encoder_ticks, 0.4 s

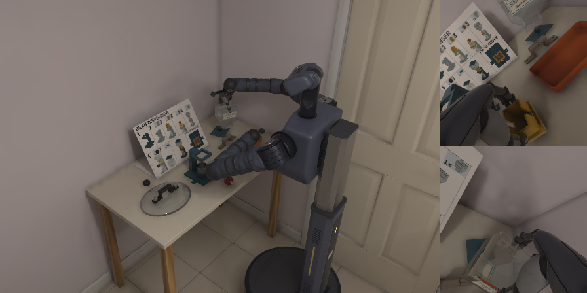R joints 83 33 -83 71 45 -85 63, 693 -281 223, -10 -18 -98, 89 -47 -1, 85, tips 15 -4 124, 24 95 125, 6 96 125, -10 43 56, -22 42 51. L joints 55 9 -86 103 19 -94 85, 452 -75 84, 0 0 -100, -100 5 0, 52, tips 15 -12 124, 24 -79 125, 6 -79 125, -10 -40 61, -21 -39 55. Torso joints 729. Base. Camera -615 1427 1441, 51 -64 -57, -78 -62 0
2990,2418,1105,2856,2564,1077,2764,85,15,-4,124,24,95,125,6,96,125,-10,43,56,-22,42,51,2669,2147,1069,3221,2259,983,3020,52,15,-12,124,24,-79,125,6,-79,125,-10,-40,61,-21,-39,55,729,0,0,2048

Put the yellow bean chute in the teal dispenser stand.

2990,2419,1105,2857,2564,1076,2764,70,16,21,125,23,81,126,5,85,125,-10,43,56,-22,42,51,2686,2147,1071,3235,2272,970,3018,38,17,-39,119,23,-66,123,6,-64,122,-10,-41,57,-21,-40,52,729,0,0,2048
